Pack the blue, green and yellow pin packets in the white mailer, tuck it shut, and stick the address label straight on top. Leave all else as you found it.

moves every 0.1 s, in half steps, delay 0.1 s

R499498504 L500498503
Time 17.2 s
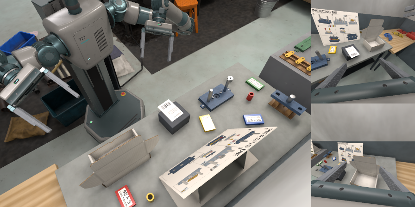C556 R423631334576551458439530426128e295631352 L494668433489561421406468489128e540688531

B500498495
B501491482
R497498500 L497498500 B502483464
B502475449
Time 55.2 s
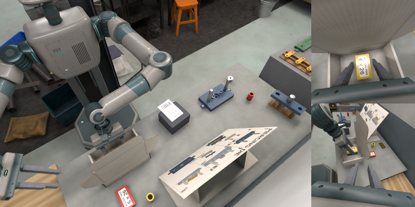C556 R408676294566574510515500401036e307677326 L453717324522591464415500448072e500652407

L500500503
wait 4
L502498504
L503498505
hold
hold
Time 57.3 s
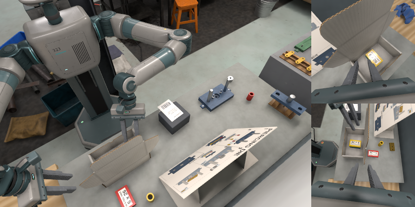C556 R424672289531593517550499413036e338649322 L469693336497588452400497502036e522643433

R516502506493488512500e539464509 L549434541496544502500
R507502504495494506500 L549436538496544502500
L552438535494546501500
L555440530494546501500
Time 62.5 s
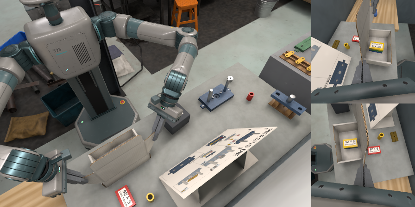C556 R428687296527596506523500403002e335648321 L490691338467582453419500558002e532652451

R498498522500548500500 L478498511500454500500
R499498520500548500500 L477498509500454500500
R499498520500548500500 L478496508502454501500
R502498520502548501500 L476496507502454501500
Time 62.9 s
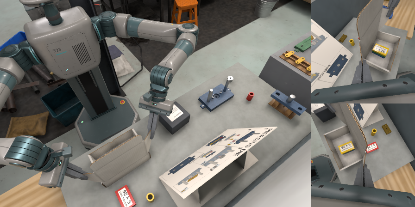C556 R428687299528596498495500400002e331648321 L487691339482582445405501532002e533649454

R502498520502548501500 L476496507502454501500
R505498519500548500500 L476498504502454501500
R505498519500548500500 L476498504500454500500
R506498518500548500500 L476498501500454500500
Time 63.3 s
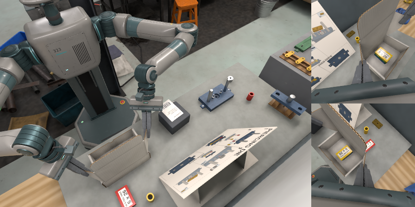C556 R429687302526596491467500406002e331647321 L484691340498582442400500504002e531647450

R507498516500548500500 L476498498502454501500
R509498518500548500500 L477498497502454501500
R509498518500546500500 L477498497500454500500
R508502519494544495500 L474502500493456496500
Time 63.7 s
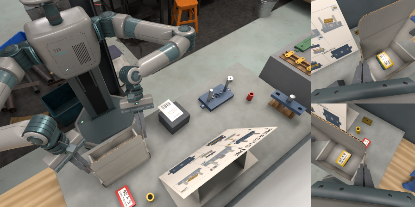C556 R430687305522596484441500419002e334646321 L480691340514582444403500476002e527644441

R502506523488542490500 L475506502486458491500
R497510526480536483500e487508497 L474512507479464488500e470506452
R493514528475530480500e480510499 L475516511473472486500e473520457
R490518528469522477500 L477520515468480482500e477528465
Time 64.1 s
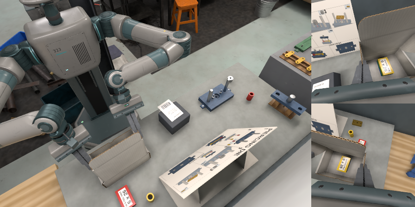C556 R431688308522593472423499437002e334646321 L476692340532577444413501452002e520644430

R487522528466514475500 L480524518464486478500
R486526527464508475500 L483526517462494477500
R485528524465504476500 L486528517464498478500e485536477
R487526523468502479500 L489526517468500479500e483516476
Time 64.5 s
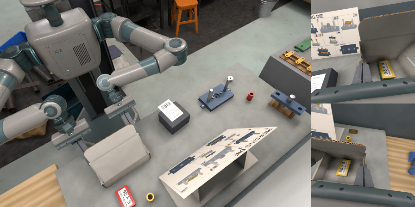C556 R429692313532581452416500445002e328652321 L473696342546558433418500443002e517650425

R489522520473500483500 L490522515473500483500e482500475
R493514515483500489500 L493514512483500489500e485498480
Le494496492
hold
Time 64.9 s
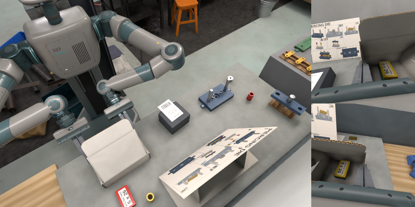C556 R427696316541567438416501445002e324658321 L471700344552539424418499443002e514652421

hold
hold
R500498503499500502520
hold
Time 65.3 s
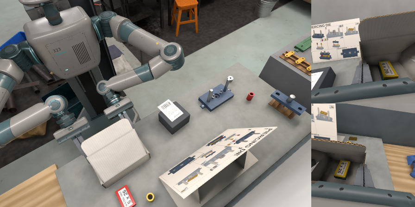C556 R427696316541567438416501446002e324658321 L471700344552539424418499443002e513651420

hold
R499498502500500500500
R496494505
R488480518
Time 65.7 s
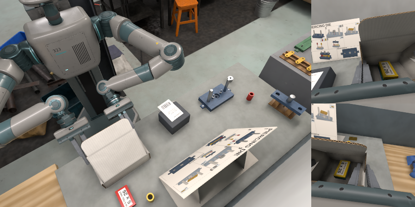C556 R428696316541567438416501446022e324658321 L471700344552539424418499443002e513651420

R480464533500498500500
R475452539500490503500
R475450534501478506500
R479448522501468508500
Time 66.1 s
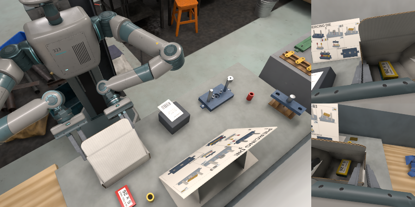C556 R425692320542567439417501444022e323655321 L471700344552539424418500443002e513651420

R483446512502460510540
R485442509502456510540e423460512
R487440510502454510538e426458514
R491436511502454510500
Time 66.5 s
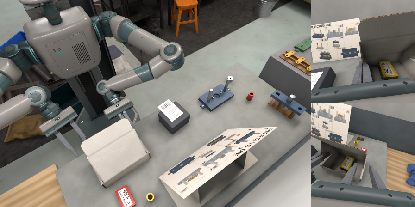C556 R422683323550570449431497428060e312649322 L471700344552539424418499443002e513651420

R497436510502454510500
R506434508502454510500
R515434504502456510500 L500500503
R527436502504456508500
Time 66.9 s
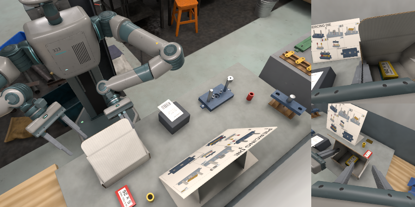C556 R421672324558574465454494411068e303642325 L471700344552539424418499443002e513651420

R537440499502454507500
R547448500501454508500
R554454500501454508500
R561464504501456508500
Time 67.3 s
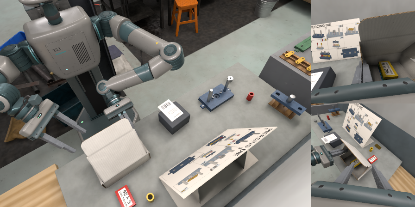C556 R426662323561577483480494402068e306638324 L471700344552539424418500443002e513651420

R563472505501456508500
R566482505500456510500
R566490505501456511500
R564500504501456511500
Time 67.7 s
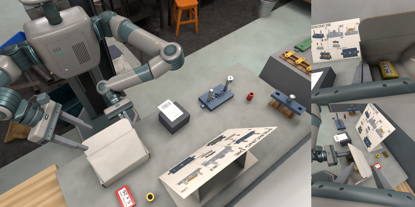C556 R437657324559581500507495400068e320636323 L471700344552539424418500443002e513651420

R561508504501456508500
R559518504501454508500
R555524506501456508500
R548530511501458508500
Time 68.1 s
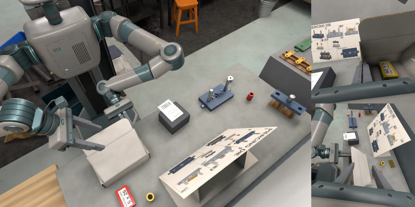C556 R448658324551584516534497406068e337636323 L471700344552539424418500443002e513651420

R537532515499464507500
R515530523499476504500
R494526529
R480528533500496500500
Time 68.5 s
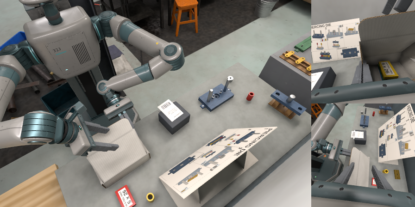C556 R455664326542587527555500416068e350638324 L471700344552539424418500443002e513651420

R476532535e472520493
R479544532
R481552529
R488558518
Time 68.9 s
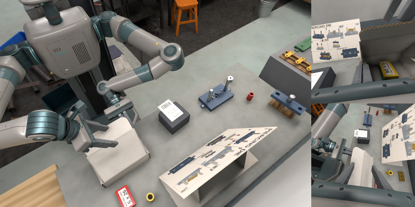C556 R452669331542586528556499417068e345641323 L471700344553537423418500443002e513652420

R494560511
R500558500
R505554491
R511548483
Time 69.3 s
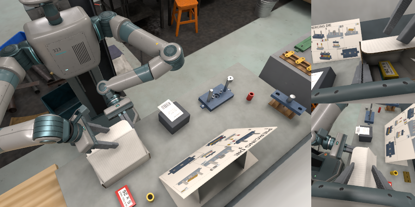C556 R451678333542586528556500417068e342647322 L471700344552538424418500443002e513652420

R514540480
R514532480
R512524482
R509516486
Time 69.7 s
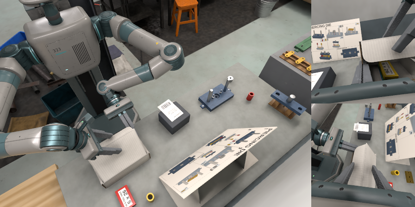C556 R453685330542586529556501417069e344650322 L471700344552538424418500443002e513652420

hold
hold
hold
R495500506497502500481 L500500503500500503520
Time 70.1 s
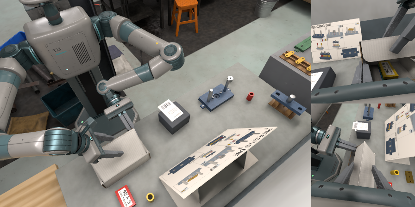C556 R454687328541586529556501417069e345651322 L471700344552538424418500443002e513651420

R490500512 L498498506
R491500511 L484488523500502500500e498478496
L471476541502506501500e498470499
L470466561507514504500e521456525
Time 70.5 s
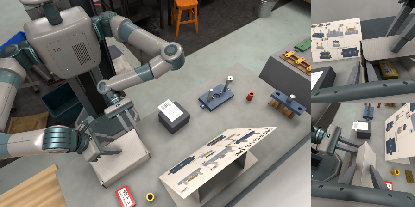C556 R453687329542587528556500417051e344651322 L471700345552539424418499443022e513651421

R495500506 L487462569516520508500e543452561
R495504509494500498500 L513466563524524509500e565440597
R491510514486500491500 L534470546526526506500
R486520520476500485500 L552478519521528494500
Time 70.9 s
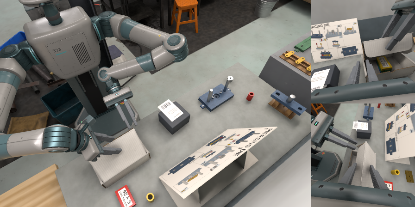C556 R453688330542587527556499417051e343652322 L468695355542546422412500452022e519642428

R484528523468500479500 L562484497514530480500
R482534524465500476500 L569490489509534474500
R482536524464498475500 L570492493507534469540e542486607
R484540523464498475500 L572494507504534470540e540490616
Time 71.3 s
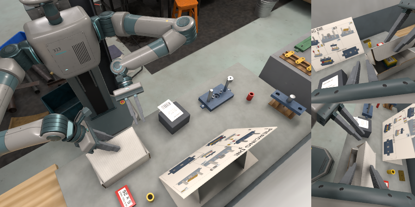C556 R451692333552585511554478419051e333655321 L478692356533552421406512469022e529636448

R485542521464498475500 L569496520504534470540
R488542518465500476500 L564498532504534470540
R489538517470500480503 L559498541505536468540
R488524518489500494500e485518503 L555498550505536468528e520532636
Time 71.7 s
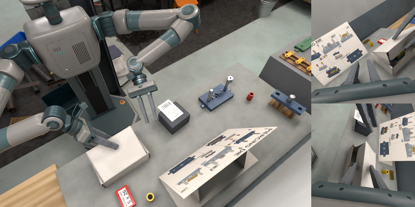C556 R448699336565576493549452427051e323662322 L490691359525549417405530489046e535635468

R485510521512498507500e501490498 L551496558505534468500e516538640
R483496527530500520500 L546496567504534470500e507544643
R480490530536500525500 L542492571504534470500e496532640
R479492532538500526500 L539494576505534468500
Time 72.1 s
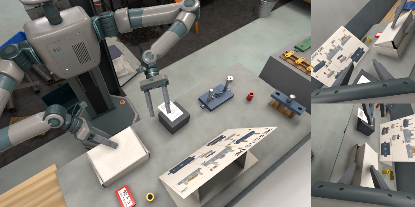C556 R446702339564576494549453427055e322662322 L500691368517548414413548510074e538640493

R477500531535500524500 L532496581505534468500
R481514526527500517500 L523502582505536468500e474534632
R483528520 L515510582505536468500
R489538514506498505500 L508524579505534468500
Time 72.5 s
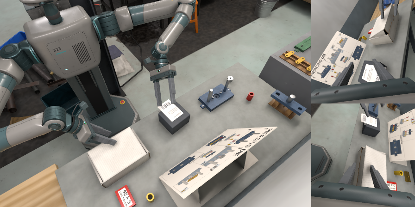C556 R443701344553584510554475419055e325659321 L506691382508548413427562528074e535645517

R492538509 L500538575504534470500
R496534505502500501500 L495550569506532471500
R496528502 L494556560506530474500
R497518500 L496548543504524480500
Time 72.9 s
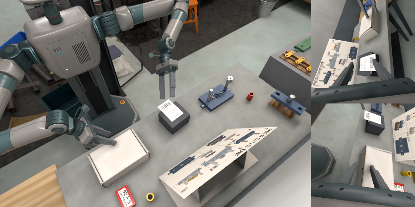C556 R442708346552585513555479419054e325662322 L507697395499550414447573543074e529652535

R497504500 L496534527503516487500
R497482500504502501500 L496516515502508491500
R497458495508506499460
R490436471513512497460
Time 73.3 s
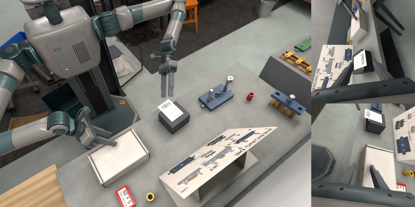C556 R442709346552585513554479419054e324664322 L507704401494552415459577550074e526655541

R481430445517514496460 L497498500500500500500
R471440419517516496485
R465454401517516496500 L497498500
R463464391517516496500
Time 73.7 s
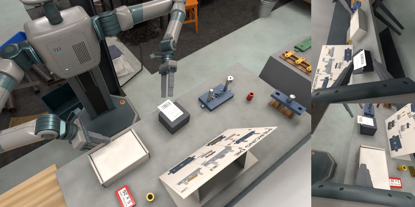C556 R440699338554582516548486413000e320660322 L507704401494552415460577550074e526655541

R461468390517516496500
R463470394517516496500
R463472397515516494500
R469476412514512496500e489490501
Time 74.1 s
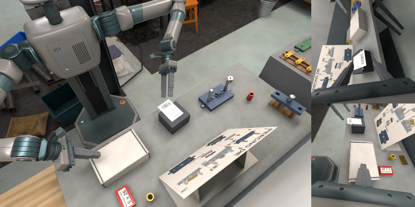C556 R434693319558579519539494408000e314660322 L507704401494553415460577550074e526656541

R475480433510510498500e497494500
R486486460e500492500
hold
hold
